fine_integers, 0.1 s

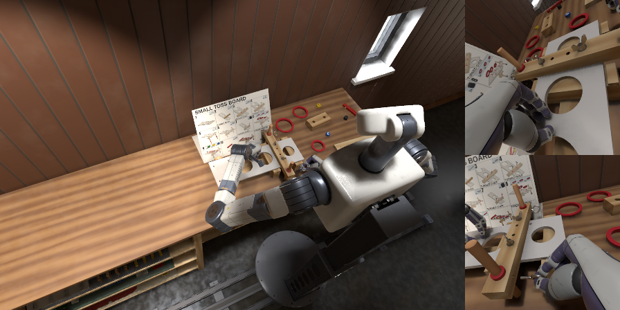R 331 -85 81, 22 72 -65, 95 -31 -2, 0, tips 13 41 124, 17 48 125, 7 45 63, -10 43 56, -22 42 51. L 480 111 80, 5 -10 -99, -49 86 -11, 13, tips 16 -33 124, 21 -61 126, 4 -61 125, -13 -62 122, -27 -64 109. Base. Camera -200 616 1362, 48 -27 -84, -40 -91 6
33140,-8481,8096,-20046,-14483,-9001,0,1282,4057,12394,1714,4803,12461,654,4484,6257,-1006,4330,5571,-2193,4215,5109,48033,11126,7963,-7999,30070,-1677,1308,1557,-3286,12351,2111,-6085,12587,437,-6103,12510,-1266,-6181,12186,-2715,-6385,10942,0,0,0

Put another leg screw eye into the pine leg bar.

33534,-8212,7988,-19936,-14629,-8819,0,1775,5976,11662,2113,2949,11576,654,4486,6247,-1018,4359,5549,-2155,4213,5110,47862,11378,6178,-7960,30147,-1625,2651,1257,-1986,12651,2110,-6113,12530,437,-6080,12438,-1268,-6177,12189,-2704,-6384,10943,2,-12,-1
